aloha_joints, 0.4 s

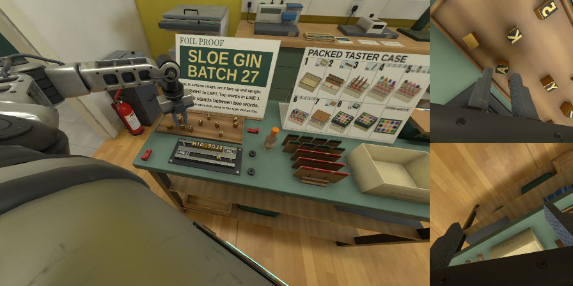R joints 155 85 -128 128 -70 107 -135, 286 -339 256, 0 0 -100, 0 100 0, 110. L joints 57 74 -67 106 -101 84 90, 393 375 52, 0 0 -100, 86 -51 0, 25. Torso joints 407. Base. Head 31 52. Camera 104 39 453, 53 32 -79, 52 -85 0
[1.001, 1.297, -1.170, 1.853, -1.755, 1.468, 1.565, 0.22, 2.697, 1.487, -2.236, 2.241, -1.213, 1.876, -2.362, 1.00, 0.407, 0.000, 0.000, 0.000, 0.550, 0.907]

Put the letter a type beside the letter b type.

[0.962, 1.278, -1.191, 1.829, -1.787, 1.415, 1.531, 0.22, 2.697, 1.487, -2.236, 2.241, -1.213, 1.876, -2.363, 1.00, 0.407, 0.000, 0.000, 0.000, 0.549, 0.907]
